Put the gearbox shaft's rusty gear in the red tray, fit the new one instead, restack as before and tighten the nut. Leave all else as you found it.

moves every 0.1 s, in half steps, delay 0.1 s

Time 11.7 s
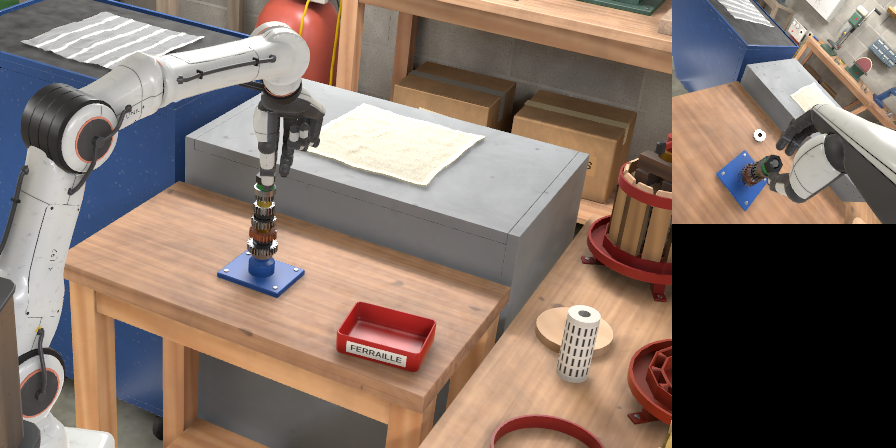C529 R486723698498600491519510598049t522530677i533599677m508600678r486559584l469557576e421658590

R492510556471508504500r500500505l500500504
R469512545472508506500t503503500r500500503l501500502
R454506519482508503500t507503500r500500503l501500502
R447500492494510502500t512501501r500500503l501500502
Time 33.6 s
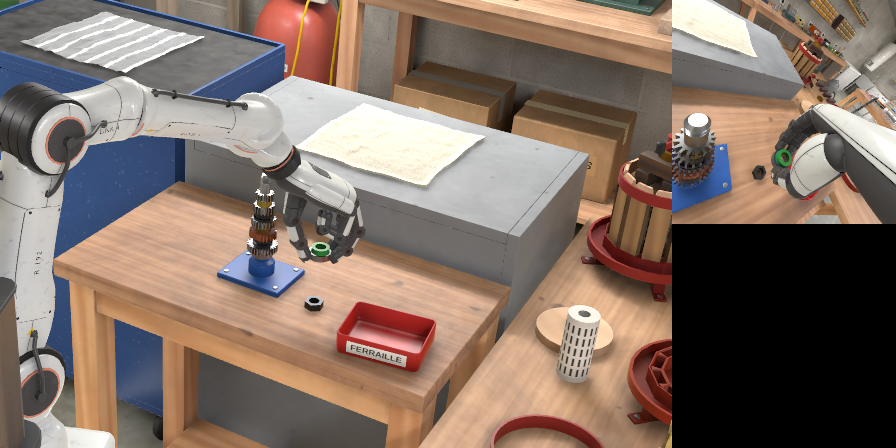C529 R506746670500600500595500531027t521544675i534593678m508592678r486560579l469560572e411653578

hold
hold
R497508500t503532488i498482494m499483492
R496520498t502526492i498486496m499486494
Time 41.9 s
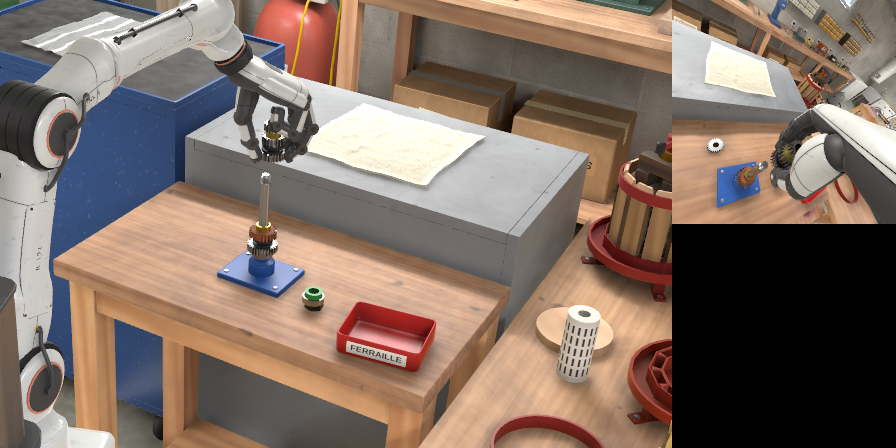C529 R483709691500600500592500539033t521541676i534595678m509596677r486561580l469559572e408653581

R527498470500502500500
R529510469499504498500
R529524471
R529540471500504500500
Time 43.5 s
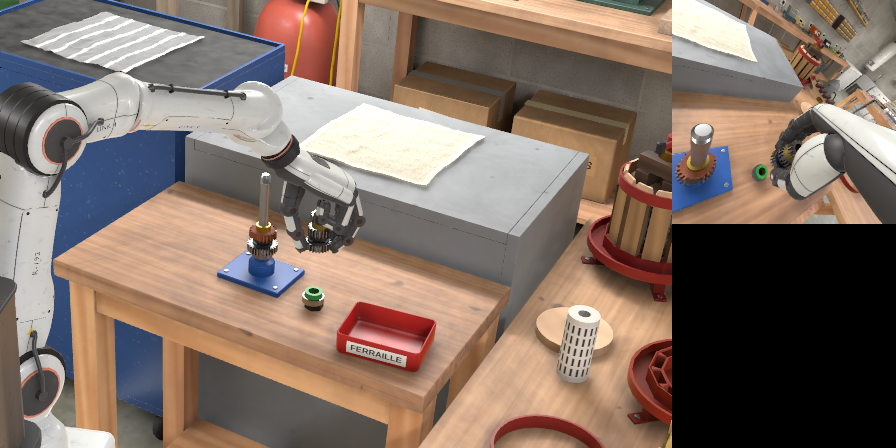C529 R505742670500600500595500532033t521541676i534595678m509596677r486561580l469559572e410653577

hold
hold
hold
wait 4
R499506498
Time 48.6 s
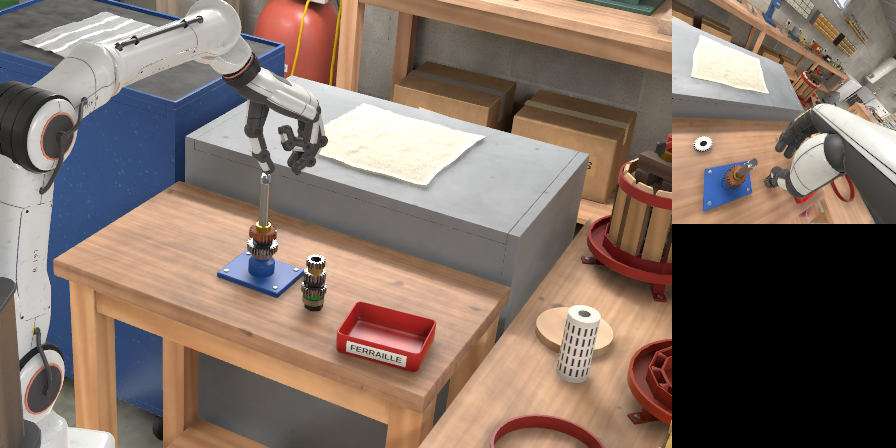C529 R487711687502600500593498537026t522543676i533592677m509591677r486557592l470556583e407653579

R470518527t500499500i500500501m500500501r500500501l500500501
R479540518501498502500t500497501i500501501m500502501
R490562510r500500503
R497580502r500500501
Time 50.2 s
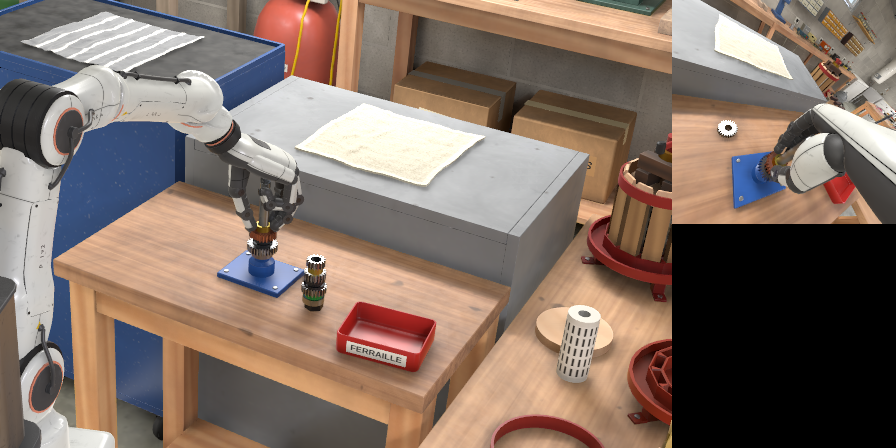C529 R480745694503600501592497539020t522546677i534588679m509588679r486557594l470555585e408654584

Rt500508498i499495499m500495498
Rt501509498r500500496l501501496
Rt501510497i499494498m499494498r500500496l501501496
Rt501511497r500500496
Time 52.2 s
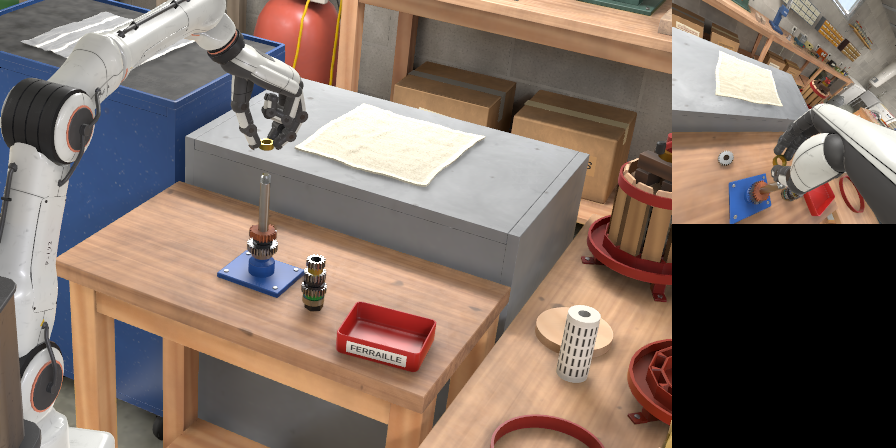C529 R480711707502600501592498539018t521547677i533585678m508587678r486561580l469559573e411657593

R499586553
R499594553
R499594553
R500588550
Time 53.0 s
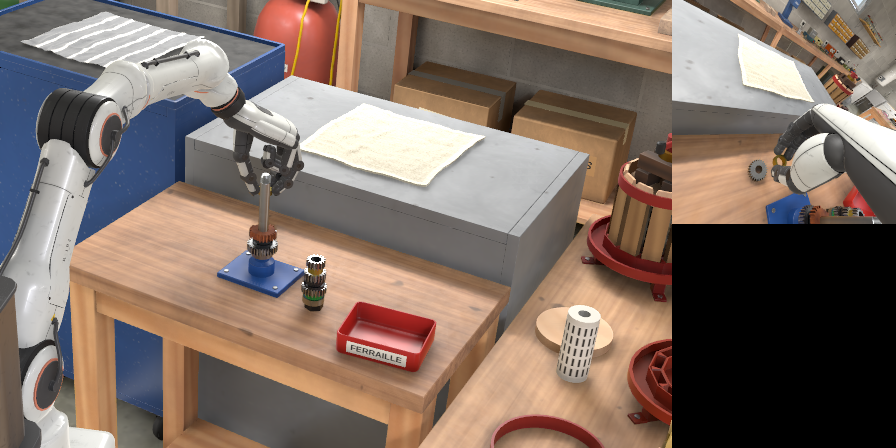C529 R479746730502600500592498539018t521547677i533585678m508587678r486561580l469559573e416669614

hold
R499500498
hold
hold
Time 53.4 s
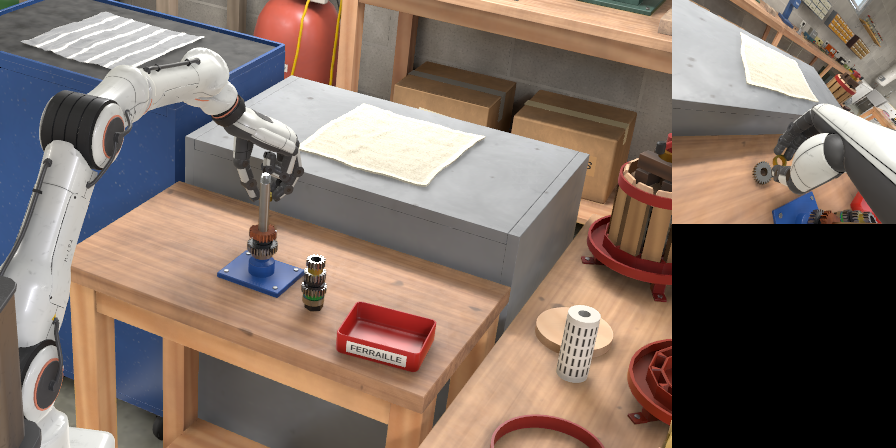C529 R480749731502600501592497539018t521547677i533585678m508587678r486561580l469559573e416670616

hold
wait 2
R500510497
R500524497
R500544497
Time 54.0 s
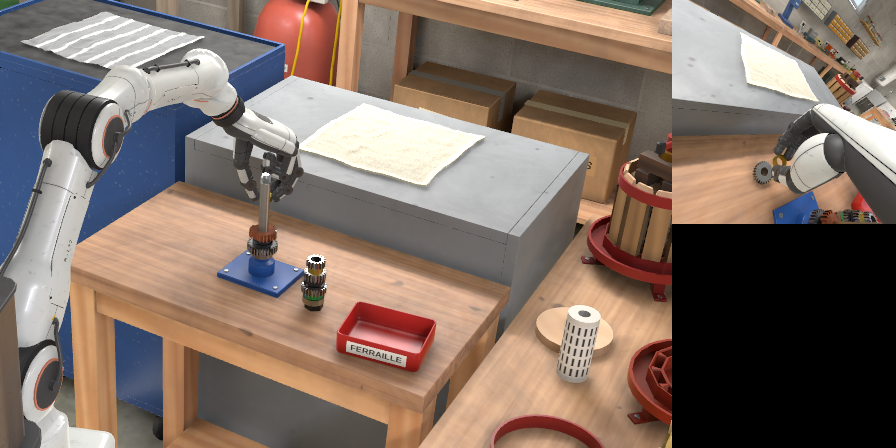C529 R479750731502600501592497539018t521547677i533585678m508587678r486561580l469559573e416670616

R500558497
R500560497
R500546500
R499530498
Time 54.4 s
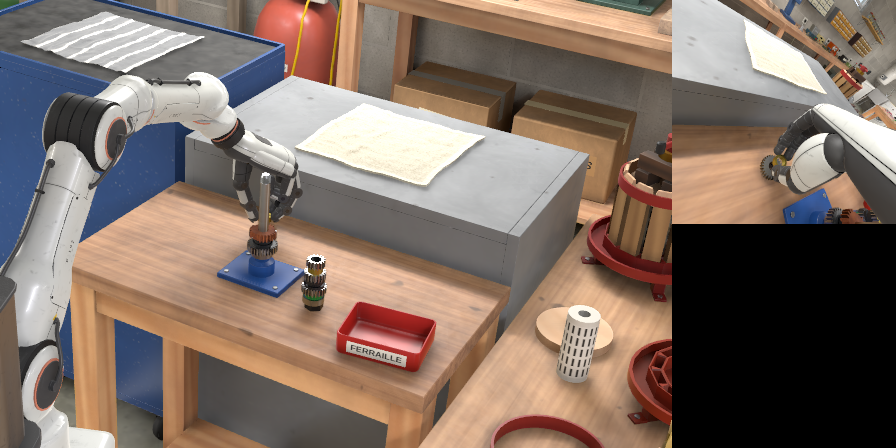C529 R480762731502600501592497539018t521547677i533585678m508587678r486561580l469559573e417672618

R499518498
R500506497
hold
hold
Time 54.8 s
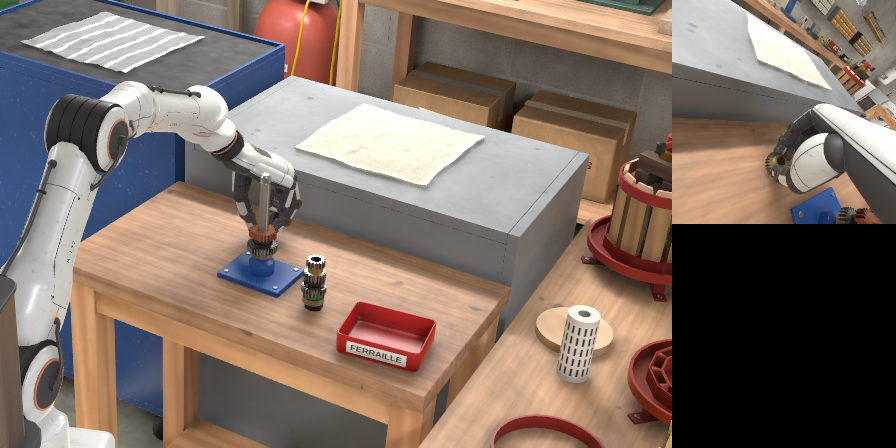C529 R480767731502600501592497539018t521547677i533585678m508587678r486561580l469559573e418673619

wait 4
R499500498
R499502498
hold
hold
hold
R499500498t501508498i499496499m500496499
R499498498t500503500i500499500m500499500
Rt500499500i500501500m500501500
R500496497t500499500i500501500m500501500
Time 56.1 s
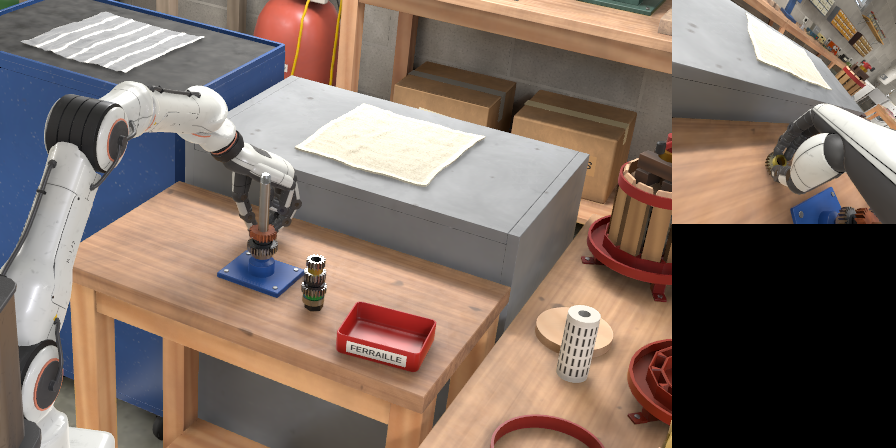C529 R479767731503600501592497539019t521546677i533586678m508587678r486561580l469559573e417673619

Rt500498500i500502500m500502500
Rt500498500i500502500m500502500
R500498500t500497500i500504500m500504500
Rm500502500r500499502l500499502
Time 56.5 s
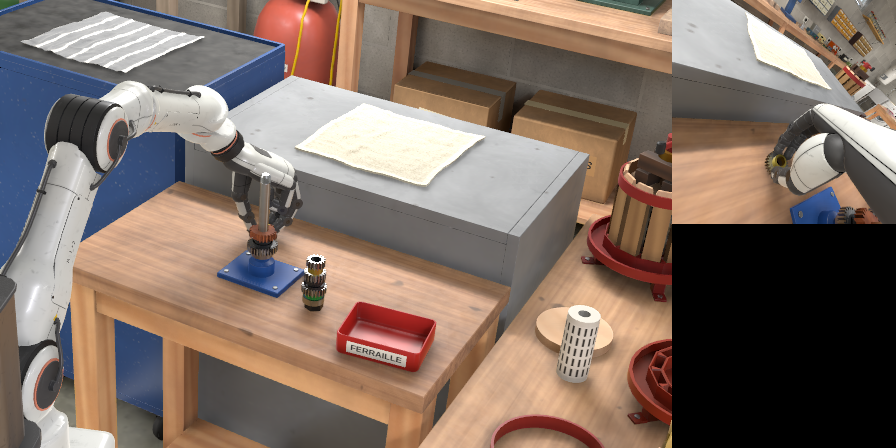C529 R480767731502600501592497539024t521544677i533588678m508590678r486561580l469559573e418673618

Rr500500505l500500504
Rr500498505l500498505
Rr500497509l502496506
R499496498t501498500i500502500m500502500l501497507
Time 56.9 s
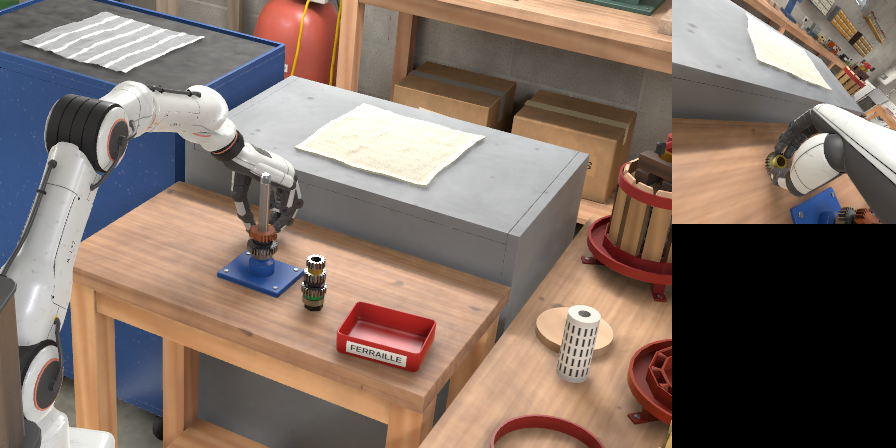C529 R480767731502600501592497539028t521542677i533591678m508591678r486560585l469558577e418673619

R499486498t501493500i500507500m500507500r499501505
R499470496t501487500i500513500m500513500r500500503l501500503
R500446490t500489500r500500503l501500502
R500426483r500499502
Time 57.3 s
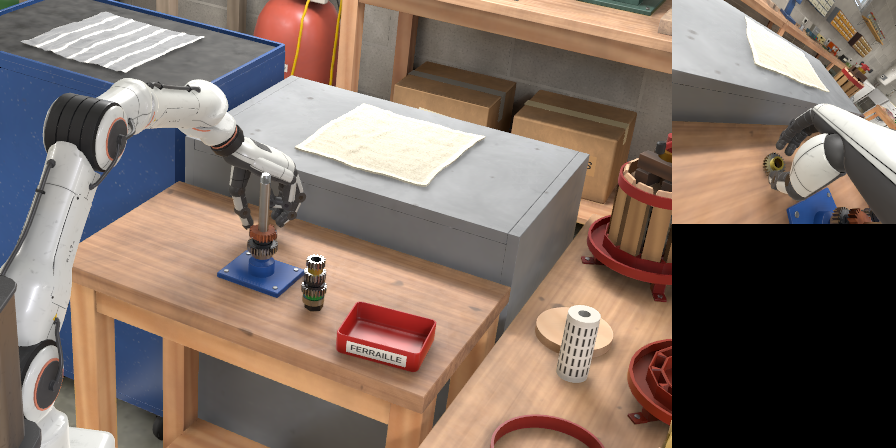C529 R480763731503600501592497539047t522533677i533601678m508601678r486558592l470555583e417672618

R500412470
R502406459498500501500
R500404453
R500404453
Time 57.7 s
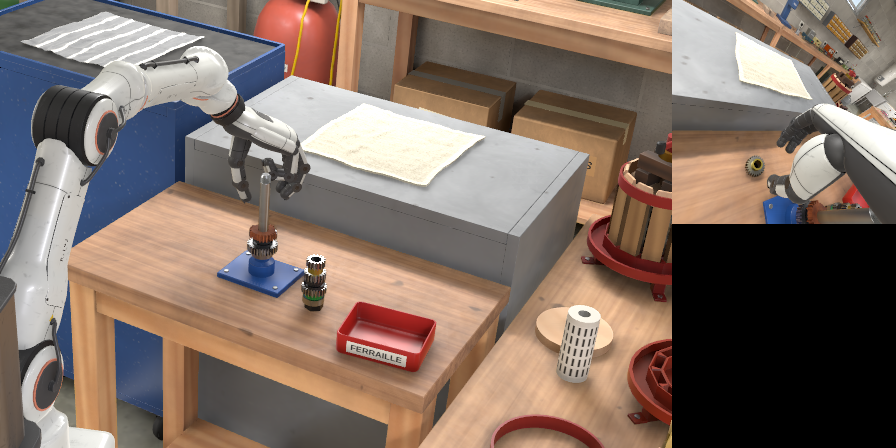C529 R480743724502600502592497539054t521529677i534604678m508604678r486558593l470555584e415666610

R500406453
R500404453497500502500
R500406453
R501412454
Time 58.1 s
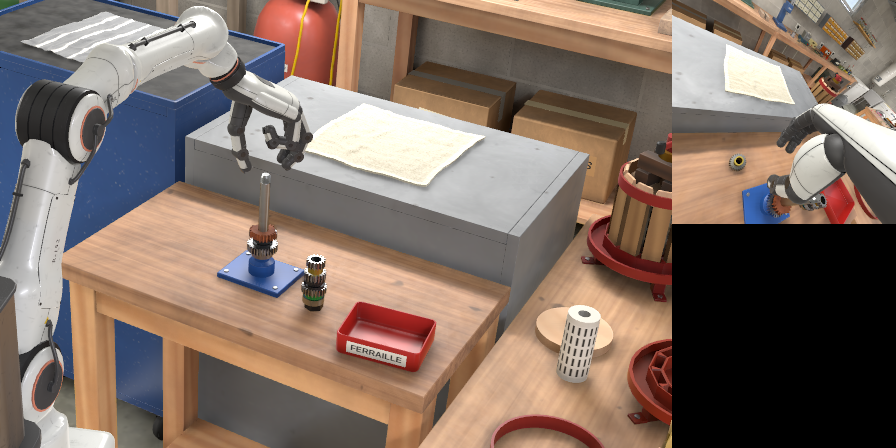C529 R480723714502600501592498539054t521529677i534604678m508605678r486558593l470555584e413660600

R501430454
R500454453500500503500
R500480443
R501504434498500501500
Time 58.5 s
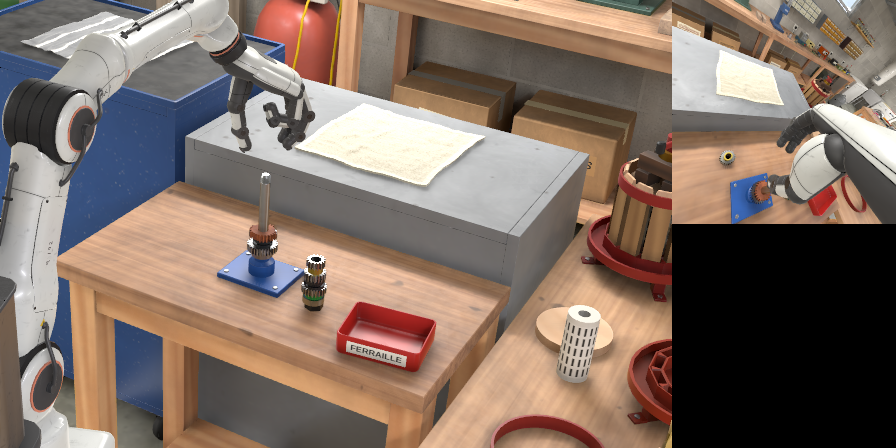C529 R480710704501600501592499539054t521529677i534604678m508605678r486558593l470555584e411657592

R501530447
R500548463498500501500
R500570480
R500584493
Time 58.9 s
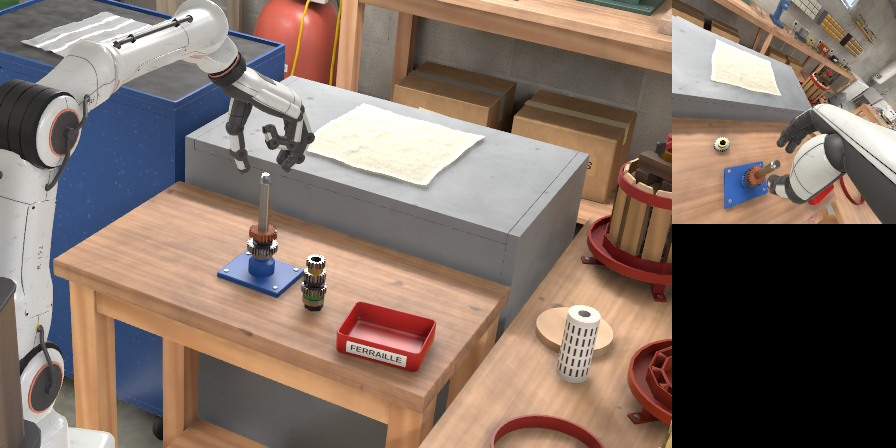C529 R480718694500600501592500539054t521529677i534604678m508605678r486558593l470555584e408654582

R500592500
R500590500
R499586498
R499578498
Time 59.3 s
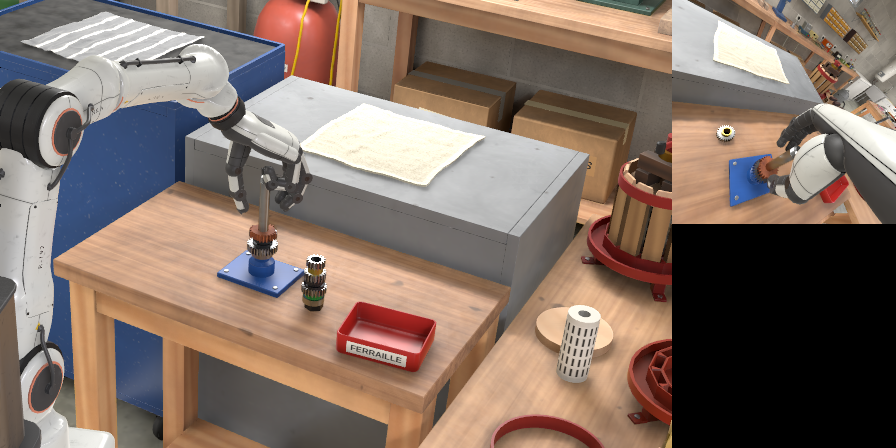C529 R480738694500600500592500539054t521529677i534604678m508605678r486558593l470555584e408654583

R499556498
R499532498t500505500i500496500m500497500
R499514498t500511500i500491500m500491500
Rt500512500i500487500m500487500
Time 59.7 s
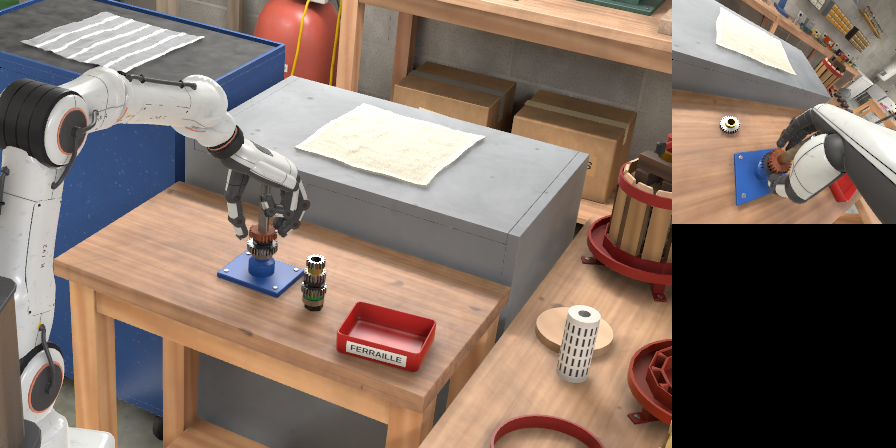C529 R480749694500600500592500539050t521531677i534602678m508603678r486558593l470555584e409655586

Rt500505499i500498499m500498499
Rt502518495i499493497m500493496r500500497l500501497
Rt503534489i498486495m500486493r500500496l501500496
R499498498t504539486i497481495m500481493r500500496l501501496
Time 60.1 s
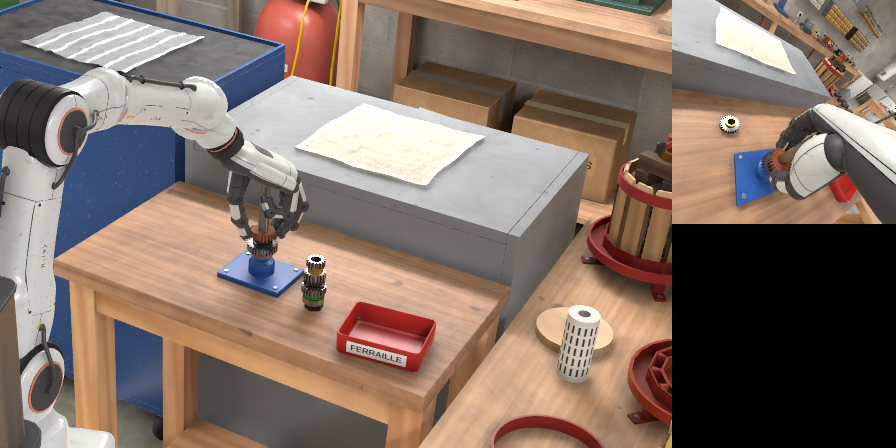C529 R480749694500600500592500539040t522537676i534598678m509600678r486558592l470556583e409655586

Rr500500496l501501496
Rt504539486i497479495m499479493r500500496
Rr500501496l500501497
Ri498479494r500501496l500501497
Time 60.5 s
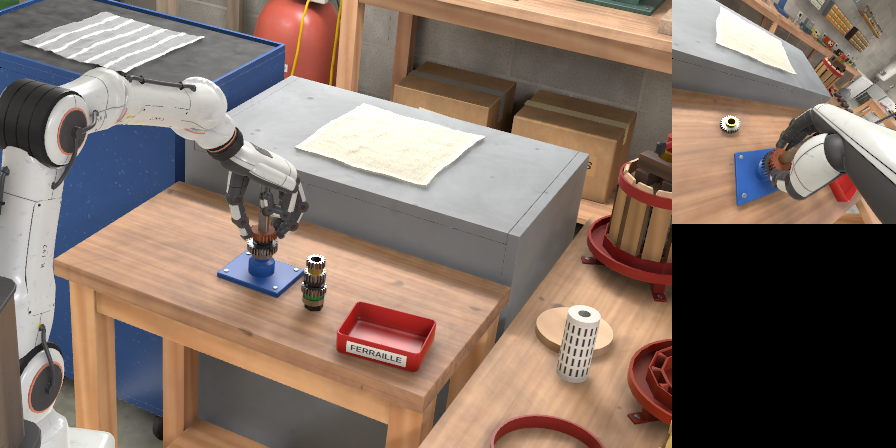C529 R480749694500600500592500539039t522538676i534598678m508600678r486558587l470557578e409655586

Rt503533489i498483495m500482494r500501496l500501497
Rt502527491i498486496m500485495r500501496l500501497
Rr500501496l500501497
Rr499501497
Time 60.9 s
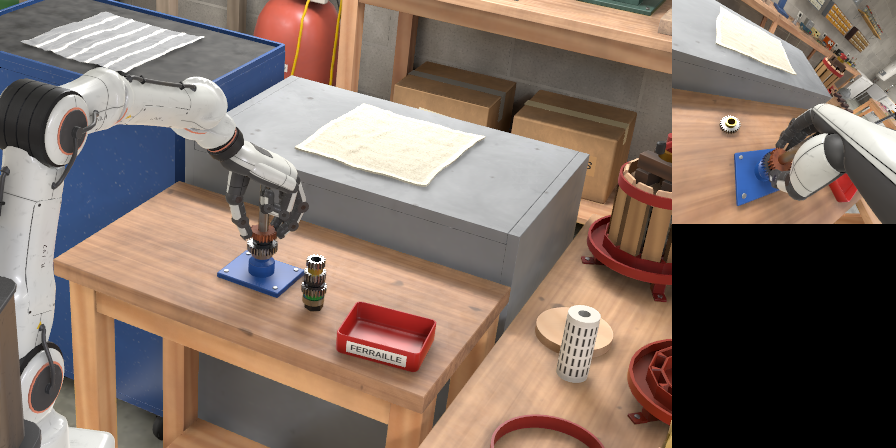C529 R480749694500600500592500539039t522538676i534598678m508599678r486559582l469558574e409655586

hold
R499490498t502532490i498484496m500483494r499502499l500501499
R499480498t503536488i498482495m500481493
R499470498t504540486i497480495m500479493
R499462498t504540486
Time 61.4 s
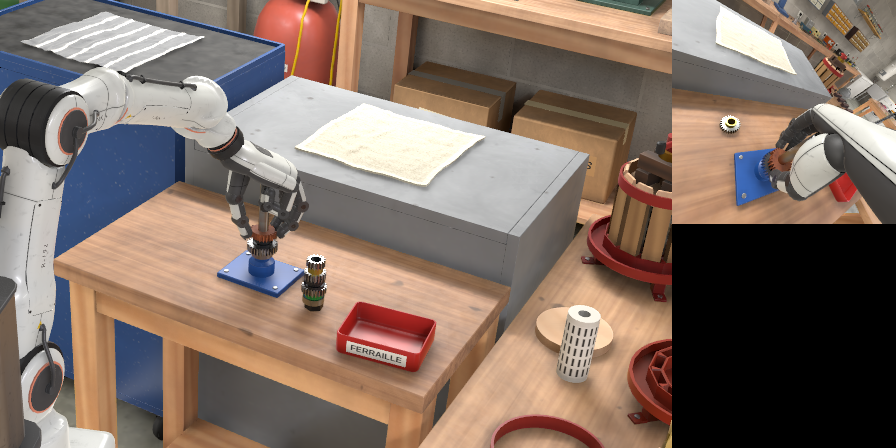C529 R480749694500600500592500539039t521538676i534597678m508599678r485561579l468560572e409655586

R500460497i497480494
R500456497m500479492
R499434498
R499416498
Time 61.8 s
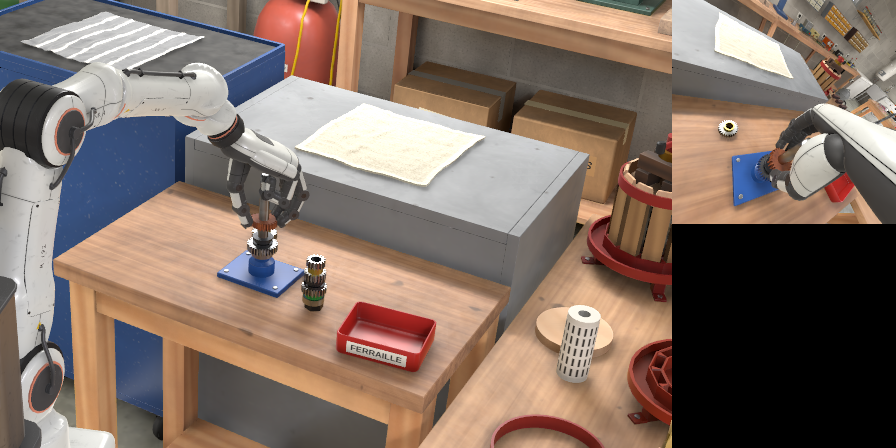C529 R480742694500600500592500539039t521538676i534598678m509599678r485561579l468560572e409654584

R499402498
R499398498
R499398496
R504406492
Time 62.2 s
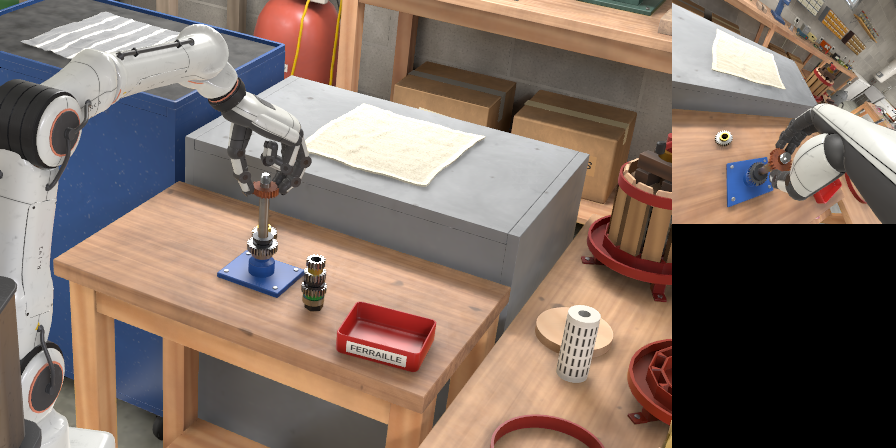C529 R480724694500600500592500539039t521538676i534597678m509599678r485561579l468560572e408654582

R515426484
R529458471498502501500
R549494456498504501500
R566508441500506500500
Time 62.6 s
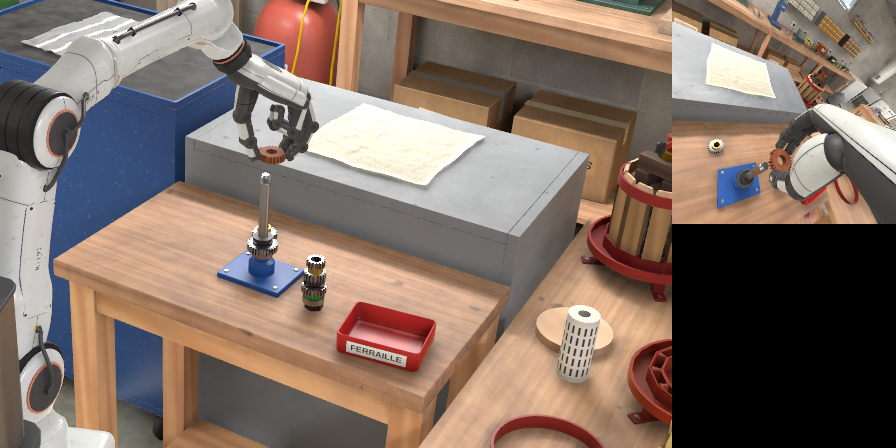C529 R483708691500600500592500539039t521538676i534597678m509599678r485561579l468560572e408653581

R571524435500506500500
R568538437499506498500
R569552439499508498500
R568556440500508500500
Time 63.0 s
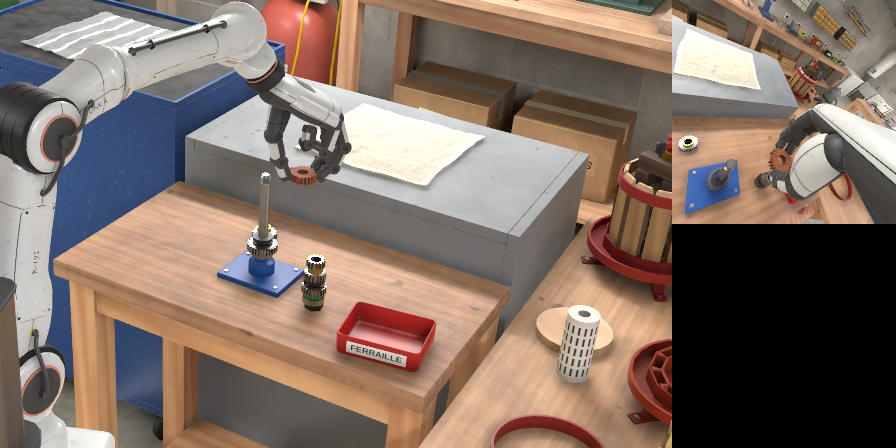C529 R498713678500600500594500535039t521538676i534597678m509599678r485561579l468560572e409653577

R566558438499506498500
R566556441499506498500
R568556440499508498500
R568558440500508497500
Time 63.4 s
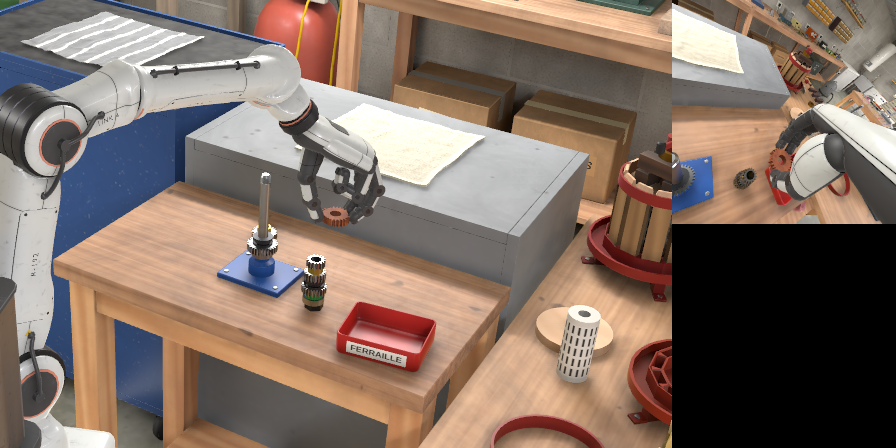C529 R513726665499600500595501531039t521538676i534597678m509599678r485561579l468560572e411653576

R565556440500506497500
R563554441499506498500
R561552445499506498500
R554544452500506497500
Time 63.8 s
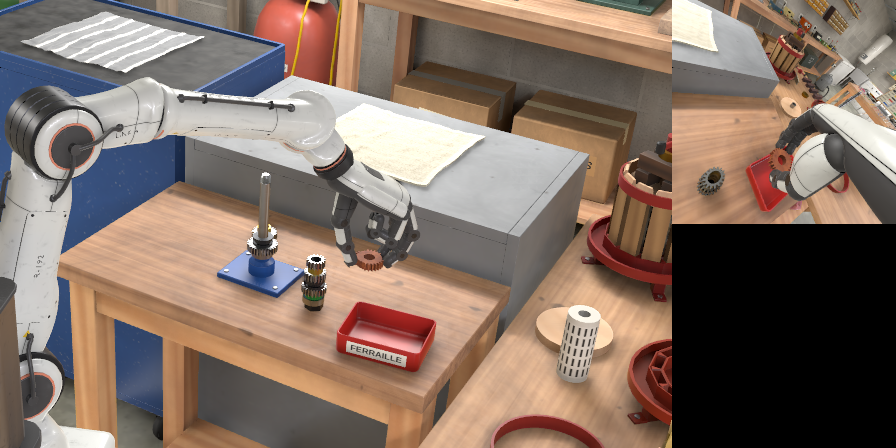C529 R528739652499600500597501526039t521538676i534597678m509599678r485561579l468560572e416654577

R538532464
R522518479499502498500
R508506491499502498500
hold
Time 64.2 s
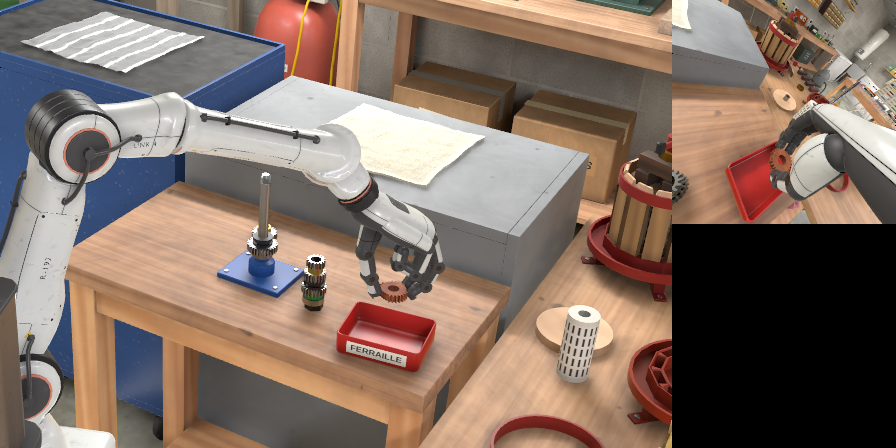C529 R537746644499600500597501523039t521538676i534597678m509599678r485561579l468560572e421655578

R497498500
hold
hold
hold
